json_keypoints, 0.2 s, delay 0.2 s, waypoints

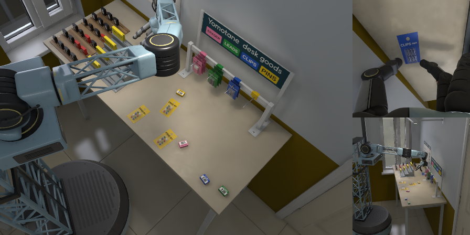R 722 484 889, -2 19 -98, -100 6 3, 45, tips 0 -35 176, 30 122 159, 0 33 178, -30 124 157. Base. Camera 303 -620 2087, 23 45 -86, 92 -39 4
{"arm": {"points": [723.8, 461.8, 1006.6, 754.0, 482.5, 887.9, 689.6, 486.2, 889.7], "thumb": [0.0, -35.1, 175.9], "index": [30.3, 122.2, 159.3], "middle": [0.0, 32.7, 178.3], "ring": [-30.3, 124.5, 156.9]}, "base": [0.0, 0.0, 0.000]}

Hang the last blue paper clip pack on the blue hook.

{"arm": {"points": [722.9, 459.9, 980.6, 751.2, 480.8, 861.9, 690.8, 484.2, 863.6], "thumb": [0.0, -32.7, 175.4], "index": [30.3, 124.2, 157.3], "middle": [0.0, 31.5, 178.3], "ring": [-30.3, 125.5, 156.9]}, "base": [-0.5, 0.0, 0.000]}
